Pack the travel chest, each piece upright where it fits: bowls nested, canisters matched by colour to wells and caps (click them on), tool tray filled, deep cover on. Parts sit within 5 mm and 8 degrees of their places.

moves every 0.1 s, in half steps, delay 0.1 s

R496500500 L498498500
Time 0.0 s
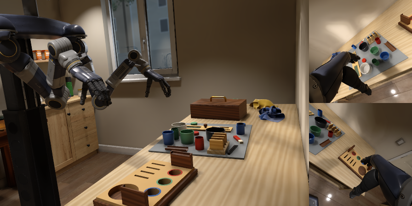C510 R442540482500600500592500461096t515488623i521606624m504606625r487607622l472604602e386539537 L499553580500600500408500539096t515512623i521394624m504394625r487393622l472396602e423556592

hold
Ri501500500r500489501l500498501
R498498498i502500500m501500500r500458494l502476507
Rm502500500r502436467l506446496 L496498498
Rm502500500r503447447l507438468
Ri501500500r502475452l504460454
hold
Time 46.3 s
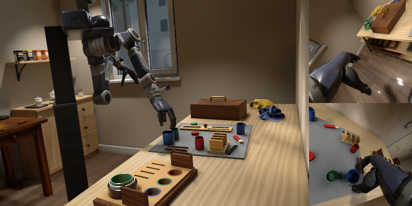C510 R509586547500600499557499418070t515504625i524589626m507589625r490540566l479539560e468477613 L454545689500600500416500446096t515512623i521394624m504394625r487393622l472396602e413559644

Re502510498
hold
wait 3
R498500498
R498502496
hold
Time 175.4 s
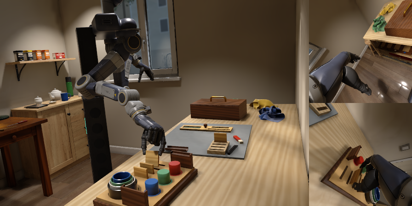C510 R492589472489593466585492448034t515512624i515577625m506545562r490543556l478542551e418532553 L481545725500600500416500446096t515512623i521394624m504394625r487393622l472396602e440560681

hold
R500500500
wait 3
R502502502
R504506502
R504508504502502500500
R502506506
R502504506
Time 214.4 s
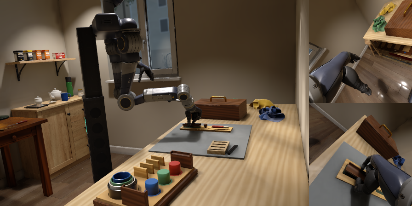C510 R546604602503600499550499587017t517524607i517567607m506545562r490543556l478542551e459558587 L481545725500600500416500446096t515512623i521394624m504394625r487393622l472396602e440560681

R500496500498494492500
R498496500
R498496500500498498500
hold
hold
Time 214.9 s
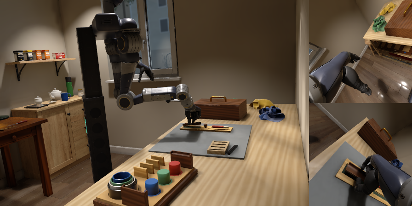C510 R546603602508600498545498589017t517524607i517567607m506545562r490543556l478542551e458558588 L481545725500600500416500446096t515512623i521394624m504394625r487393622l472396602e440560681

hold
R498502498502500498500
R498506498
R498508500
R498508500500498500500
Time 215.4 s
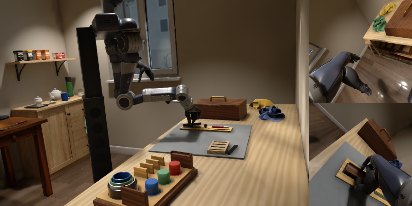C510 R546604602509600499545496589017t517524607i517567607m506545562r490543556l478542551e457558588 L481545725500600500416500446096t515512623i521394624m504394625r487393622l472396602e440560681

R496506500
R494506500502500504500
R496506500504500506500
R500506498504500508500
R502506498504500508500
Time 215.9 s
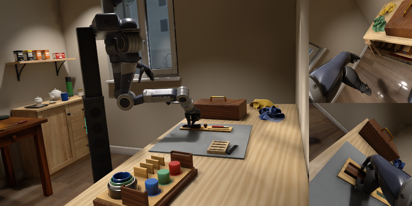C510 R545606602506600501545496589017t517524607i517567607m506545562r490543556l478542551e458558587 L481545725500600500416500446096t515512623i521394624m504394625r487393622l472396602e440560681

R502506498504500506500
hold
hold
Rt499503499i501494498
Rt499501500i500498500
Rt500499500i500501500
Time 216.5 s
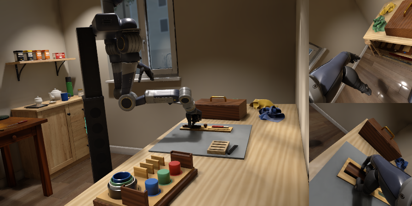C510 R546607602502600503545496589017t518524607i518567607m506545562r490543556l478542551e461559584 L481545725500600500416500446096t515512623i521394624m504394625r487393622l472396602e440560681

Rt500497500i500502500
Rt500496500i500503500
Rt499495500i499505500
Rt499496500i499506500m500499505r500498504l501498504
Rm500499506r500499504l500499503
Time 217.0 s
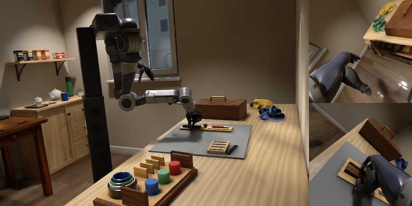C510 R546607602502600503545497589022t517520607i517571608m506545562r490543556l478542551e461559584 L481545725500600500416500446096t515512623i521394624m504394625r487393622l472396602e440560681

Rm500500506r500498507l501498506
R498500500m500500506
R498498500m500500506r500500504l500500503
R498486500r500500502l500500502
R498476500r500500502
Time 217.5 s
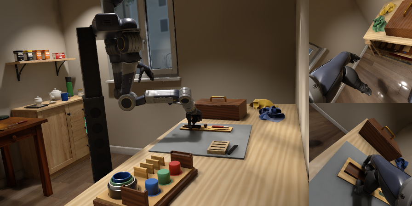C510 R546607602502600503545496589027t516518607i517575608m506544572r490541563l478539557e461559584 L481545725500600500416500446096t515512623i521394624m504394625r487393622l472396602e440560681

R498476500
R500478498r500500502l501500501
hold
R498496500
hold
